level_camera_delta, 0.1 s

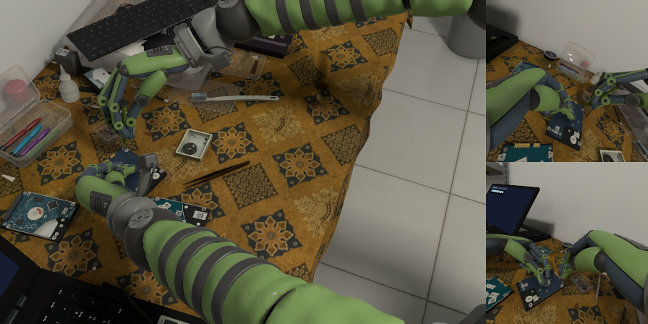R -184 655 596, -37 83 -42, -91 -41 -2, 0, tips 14 38 146, 23 46 143, 7 53 145. L -191 694 543, 9 57 82, 100 -4 -8, 0, tips 15 -31 146, 20 -51 144, 1 -32 81. Camera 1453, 0 78 63, 100 0 0

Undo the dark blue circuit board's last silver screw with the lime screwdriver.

R501492499500500500500t503519497i498494497m498485492 L500503500500500500500t497501499i500501499m500500501
